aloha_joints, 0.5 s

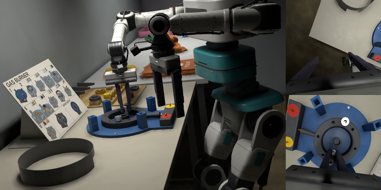R joints 93 22 -106 91 -87 75 -3, 472 -80 47, 0 0 -100, 94 -34 0, 21. L joints 113 69 -107 96 -81 94 -151, 449 410 177, 0 0 -100, 5 -100 0, 128. Torso joints 345. Base. Camera 867 1586 587, -26 -92 -28, -94 31 -14
[1.968, 1.203, -1.865, 1.673, -1.421, 1.633, -2.635, 1.00, 1.625, 0.392, -1.845, 1.588, -1.523, 1.314, -0.045, 0.17, 0.345, 0.000, 0.000, 0.000]

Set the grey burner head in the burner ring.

[1.969, 1.203, -1.865, 1.673, -1.421, 1.633, -2.634, 1.00, 1.710, 0.477, -1.793, 1.623, -1.454, 1.405, -0.104, 0.17, 0.345, 0.000, 0.000, 0.000]
